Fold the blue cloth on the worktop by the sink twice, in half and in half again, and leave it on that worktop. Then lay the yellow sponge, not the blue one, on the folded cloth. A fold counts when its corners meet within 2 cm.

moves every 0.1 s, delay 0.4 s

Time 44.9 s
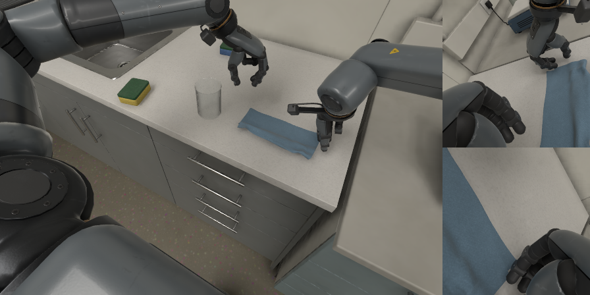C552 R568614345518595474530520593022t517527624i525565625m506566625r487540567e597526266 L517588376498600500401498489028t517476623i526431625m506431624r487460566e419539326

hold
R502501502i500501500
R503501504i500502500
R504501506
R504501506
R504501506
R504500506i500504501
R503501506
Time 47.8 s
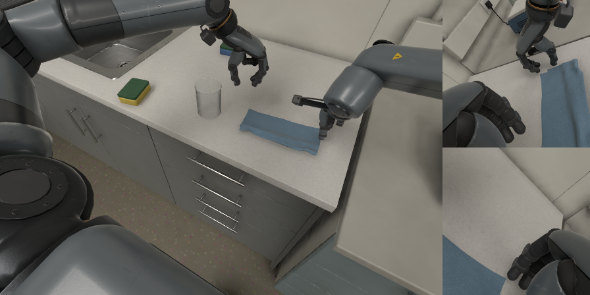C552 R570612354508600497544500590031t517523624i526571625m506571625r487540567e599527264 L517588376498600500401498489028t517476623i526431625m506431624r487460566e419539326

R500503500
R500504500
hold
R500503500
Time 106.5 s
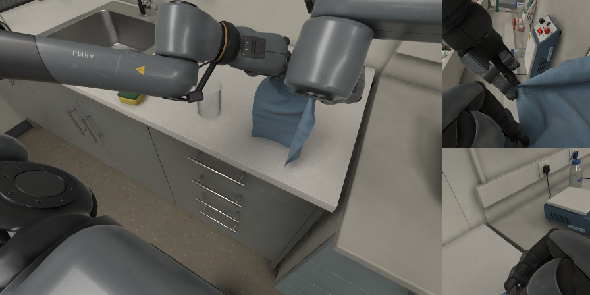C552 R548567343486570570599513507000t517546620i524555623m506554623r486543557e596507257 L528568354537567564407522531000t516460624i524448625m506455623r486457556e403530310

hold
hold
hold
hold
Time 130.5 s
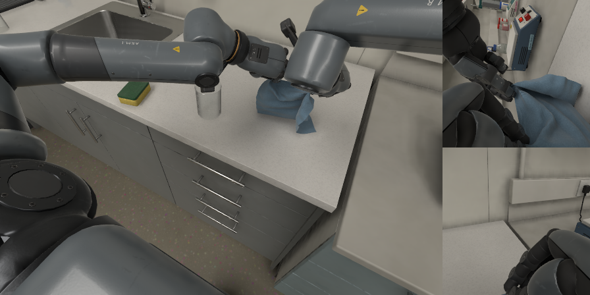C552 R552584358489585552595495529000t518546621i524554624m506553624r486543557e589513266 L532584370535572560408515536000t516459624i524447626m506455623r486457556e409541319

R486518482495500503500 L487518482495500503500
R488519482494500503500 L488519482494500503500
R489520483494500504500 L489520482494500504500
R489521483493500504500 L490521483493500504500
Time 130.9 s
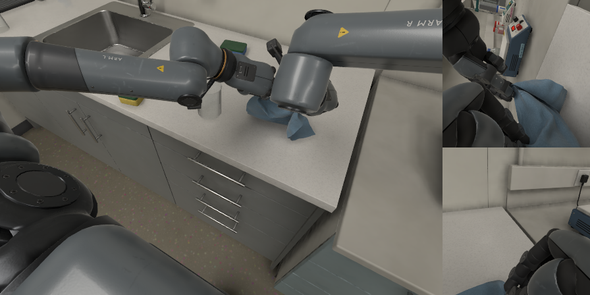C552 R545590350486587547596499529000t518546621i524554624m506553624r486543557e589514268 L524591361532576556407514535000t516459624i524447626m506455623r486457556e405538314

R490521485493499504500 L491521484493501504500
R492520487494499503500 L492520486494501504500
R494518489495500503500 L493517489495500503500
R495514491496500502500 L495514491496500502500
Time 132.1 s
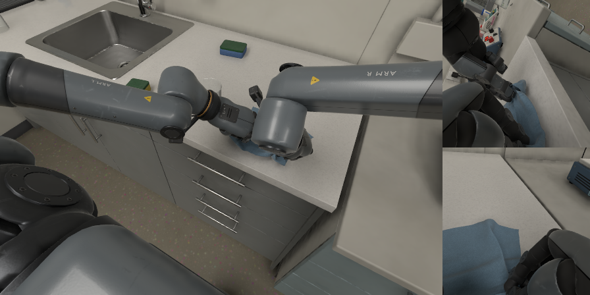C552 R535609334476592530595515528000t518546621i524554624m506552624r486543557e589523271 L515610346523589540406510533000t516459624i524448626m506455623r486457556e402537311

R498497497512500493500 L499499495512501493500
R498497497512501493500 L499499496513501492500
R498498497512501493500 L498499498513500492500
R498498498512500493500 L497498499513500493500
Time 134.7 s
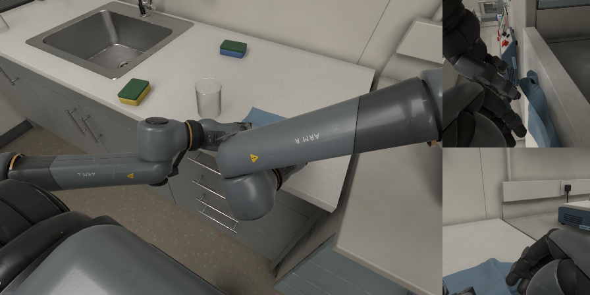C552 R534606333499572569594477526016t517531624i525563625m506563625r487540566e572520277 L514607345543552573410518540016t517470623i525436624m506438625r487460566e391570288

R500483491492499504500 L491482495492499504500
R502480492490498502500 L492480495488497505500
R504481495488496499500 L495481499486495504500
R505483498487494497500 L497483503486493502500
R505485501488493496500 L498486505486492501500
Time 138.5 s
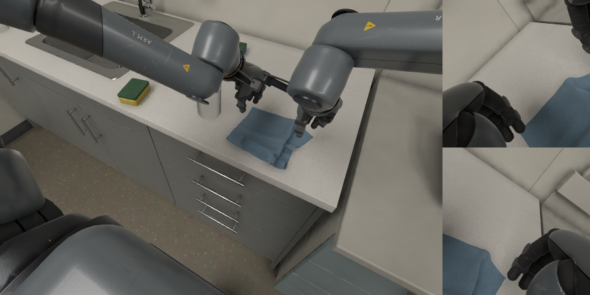C552 R551597342498600500568501573030t517523624i526571625m506570625r487540566e592514264 L519597365501600502440502420030t517477624i526430625m506430624r487460567e428509315

R508503505503497494500 L490499501497505504500
R508507508 L491498501498509503500
R504511508501500497500 L494498502499513502500
R502514509 L496497504499515501500
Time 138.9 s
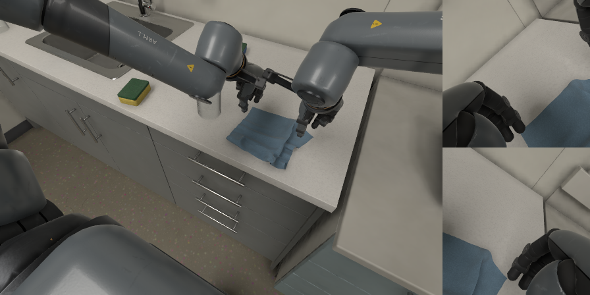C552 R551597342497600499568503573030t517523624i526571625m506570625r487540566e593514265 L519597366502600501442502418030t517477624i526430625m506430624r487460567e428509315

R501516511 L497497505499515501500
R502515511501501500500 L498497505500514500500
R502514509 L499497504500513500500
R502511507 L498498503500510500500
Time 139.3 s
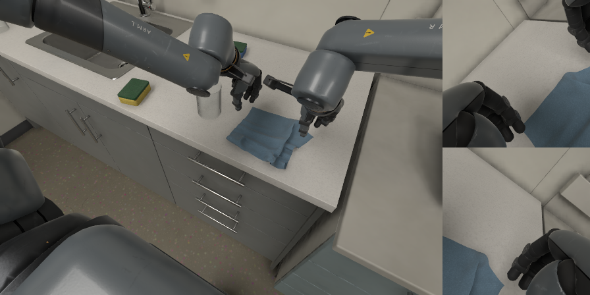C552 R554601346503600501567497575030t517523624i526571625m506570625r487540566e591517267 L515597367499600499430498429030t517477624i526430625m506430624r487460567e426508313

R501507505 L499498502500507500500
R500504502 L499499501500504500500
hold
hold
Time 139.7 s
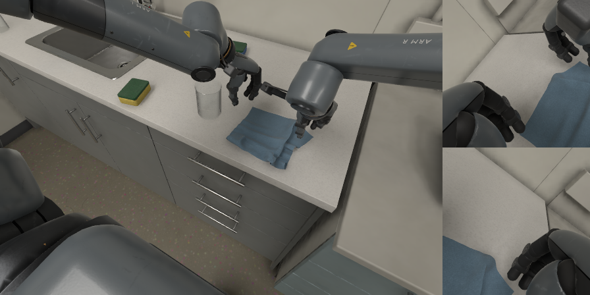C552 R555608350503600501567497574030t517523624i526571625m506570625r487540566e589521270 L515595369498600499417498445030t517477624i526430625m506430624r487460567e426508313

hold
R501504501499501501500t500499500i500501500m500501500
R501512501499502503500
R501515501499502503500
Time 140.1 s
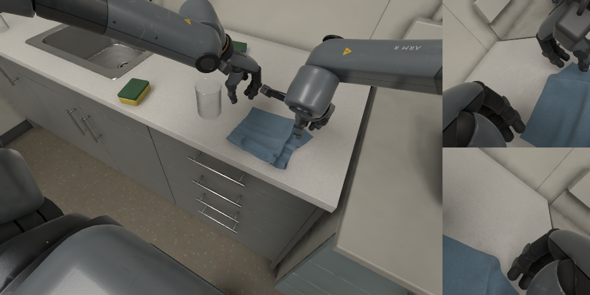C552 R555609351503600501567497574030t517523624i526571625m506570625r487540566e589522271 L514595369499600499414498449030t517477624i526430625m506430624r487460567e426509314

R501510501t500499500
R501505500
R500504499
R500504499
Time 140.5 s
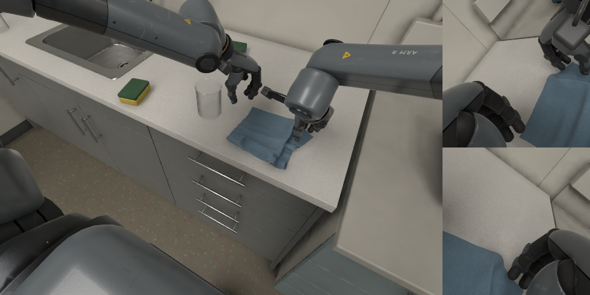C552 R555613352500600500569500572032t517523624i526571625m506571625r487540566e589525271 L514595369499600499414498449030t517477624i526430625m506430624r487460567e426509314

R500504500
R500504500
hold
L500500501
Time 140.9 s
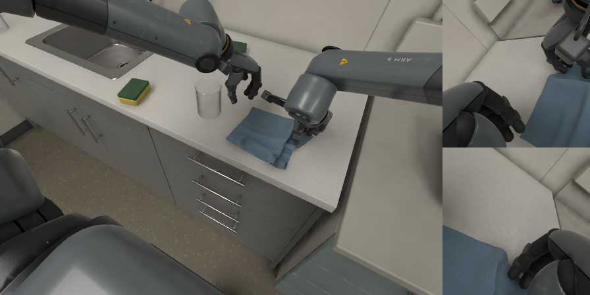C552 R555615352500600500569500572032t517522624i526571625m506571625r487540566e589526272 L514595369499600499414498449030t517477624i526430625m506430624r487460567e426509314

hold
Rm500501500
hold
R501505500499500500500
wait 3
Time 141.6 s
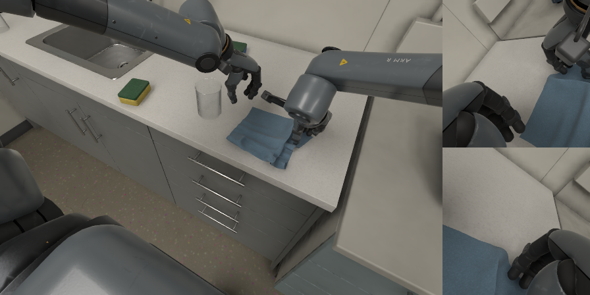C552 R555615352500600500569500572033t516522623i526571625m506572624r487540566e589526272 L514595369499600499414498449030t517477624i526430625m506430624r487460567e426509314

hold
Rt500505500i500496500m500496500
hold
Ri500496500m500496500
Rt501505500i500496500m500496500
R501505500499500500500t501505500i500496500m500496500
Rt501505500i500496500m500496500
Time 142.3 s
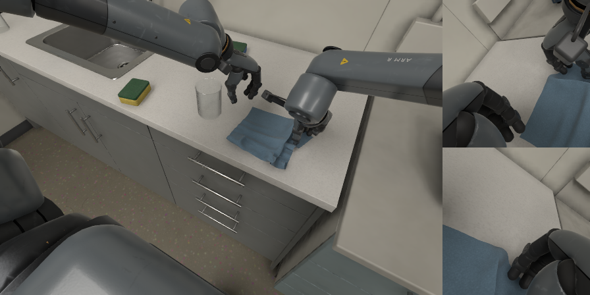C552 R555615352499600499569501572030t516523624i526569625m506570624r487540566e589527272 L514595370499600499414498449030t517477624i526430625m506430624r487460567e426509314

R500506499t500505500i500496500m500496500
R500506499500500500500t500505500i500496500m500496500
Rt500506500i500496500m500496500
R501505500t501506500i500496500m500496500
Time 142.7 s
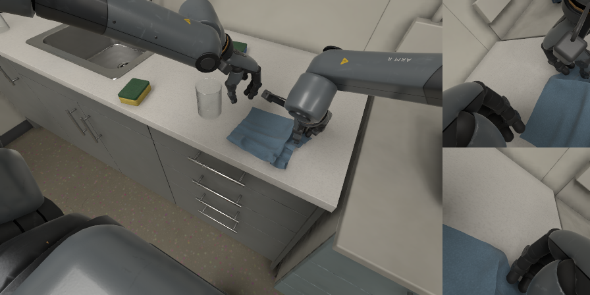C552 R555615352499600499569502572021t516526624i525565624m506564624r487540566e589527272 L514595370499600499414498449030t517477624i526430625m506430624r487460567e426509314

Rt501507499i500495500m500496500
R501505499499500500500t501507499i500495500m500495500
R501505499t501507499i500495500m500495500
Rt500505500i500495500m500495500
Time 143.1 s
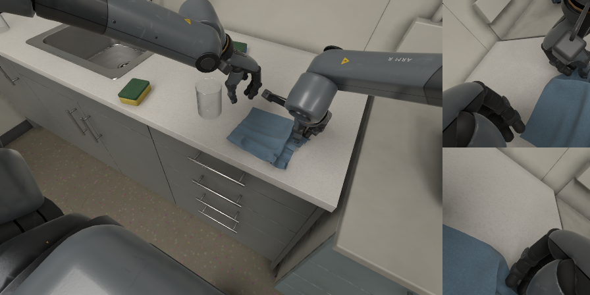C552 R555615352498600499569502572013t516530624i525560625m506560624r487540566e589527272 L514595370499600499414498449030t517477624i526430625m506430624r487460567e426509314

R500505499t500504500i500495500m500496500
Rt500504500i500495499m500495500
R500506499t500505500i500496499m500495500
Rt500504500
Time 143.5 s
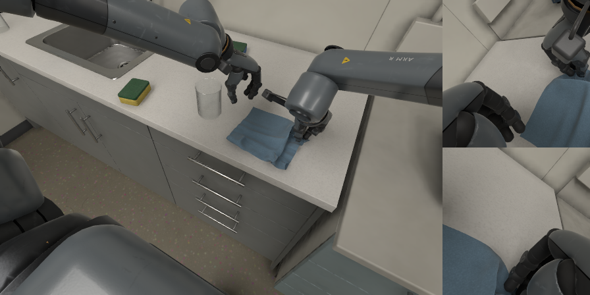C552 R555615352498600498569502572000t517537623i524554625m506554624r487540566e589527272 L514595369499600499414498449030t517477624i526430625m506430624r487460567e426509314

Rt501511496i500494498m500495497r500500499
R500506498t503522491i499489496m500490494r500500497
Rt504530486i499485494m500486492
Rr500500497
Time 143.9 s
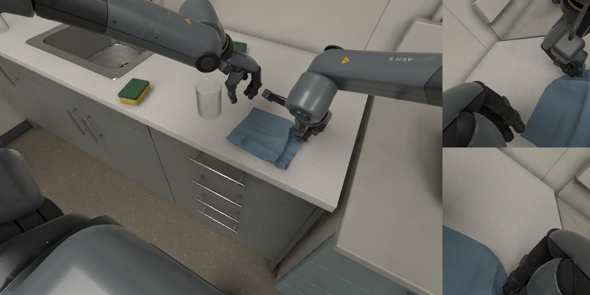C552 R555615352498600499569502572000t517539624i524550625m506549625r487540566e589527272 L514595370499600499414498449030t517477624i526430625m506430624r487460567e426509314

Rt504528487r500500497
R500505499r500500497
Rr500500497
Rr500500497
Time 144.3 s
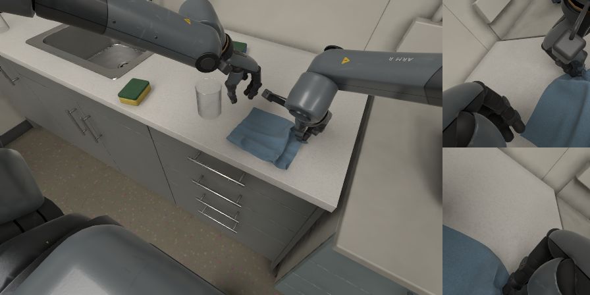C552 R555615352498600498569502572000t516541624i524549624m506549625r487541564e589527272 L514595369499600499414498449030t517477624i526430625m506430624r487460567e426509314

hold
R500504499501499502500r500501498
R501501499503497504500
R501498498505496506500r500501499
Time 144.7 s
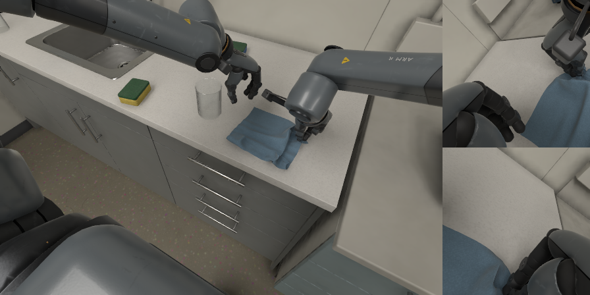C552 R555615352499600498569502572000t516541624i524548624m506548625r487541560e589527272 L514595369499600499414498449030t517477624i526430625m506430624r487460567e426509314

R502495498507495508500r500501499
R502492498508495509500i499485493r500501499
R501491498508495508500
R501493499507496507500m500491494
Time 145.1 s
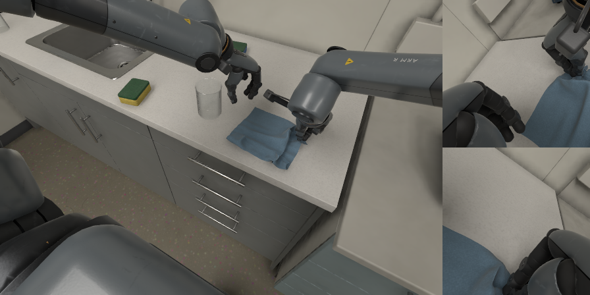C552 R555615352495600502567502574000t516542623i524549624m506545623r487541558e593526269 L514595369499600499414498449030t517477624i526430625m506430624r487460567e426509314

R501495499505497506500
R500497499503498504500
Rt501502499i500500499m500505501r500500501
Rr500499504
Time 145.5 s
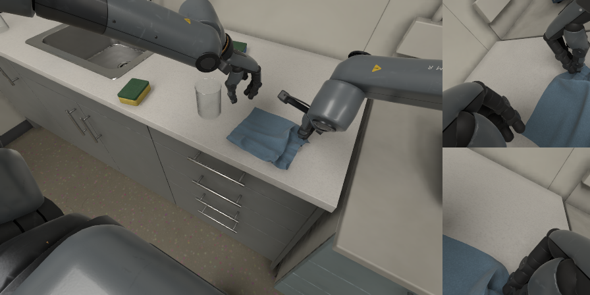C552 R555612351482598512561501579000t516542623i524550625m506545623r486543557e600525263 L514595369499600499414498449030t517477624i526430625m506430624r487460567e425509314

Rt501508497i500496498m500501499r500498505
Rt502519493i499489496m500495497r500500499
Rt501512496i499492497m500497498
Rt500502499i500497499m500502501
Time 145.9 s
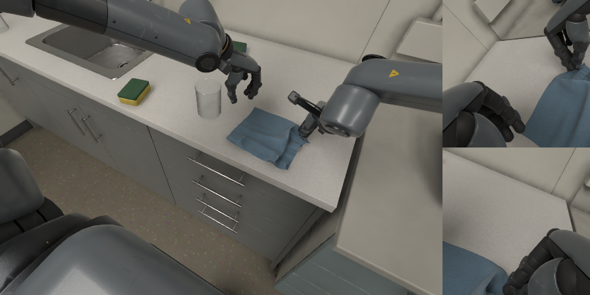C552 R555611351477596516559501581000t517542623i524552625m506547623r486542557e602525261 L514595369499600499414498449030t517477624i526430625m506430624r487460567e425509314

R501500501t500499500i500498499m500503501
Rt500500499m500502501r500499503
Rt500502499
hold
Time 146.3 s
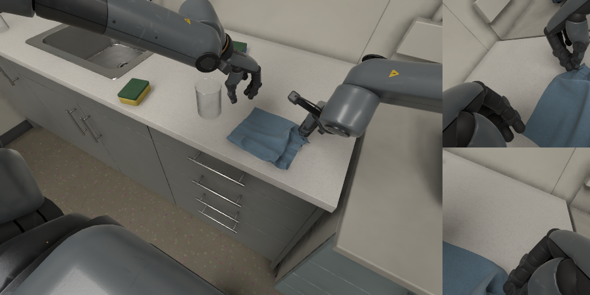C552 R555611351477596516559501581000t517544623i524553625m506548623r487542558e602525261 L514595369499600499414498449030t517477624i526430625m506430624r487460567e426509314

Rr500500501
R500501500500500499500t500502499r500500501
R499503501497501496500
R498505501494503493500
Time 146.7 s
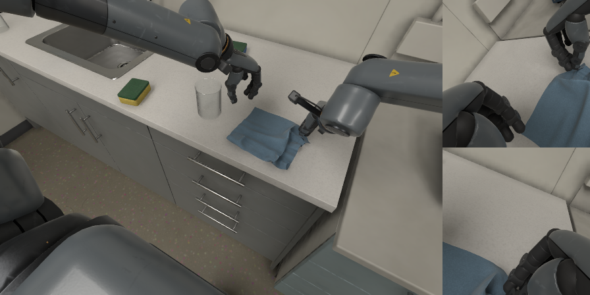C552 R555611351477596516559501581000t517542623i524553625m506550624r487541560e602525261 L514595369499600499414498449030t517477624i526430625m506430624r487460567e426509314

R497507502492505490500i500498499
R497508502491506488500t499501499
R497508501492505489500
R498506501494504492500t500506498i499493498m500496499
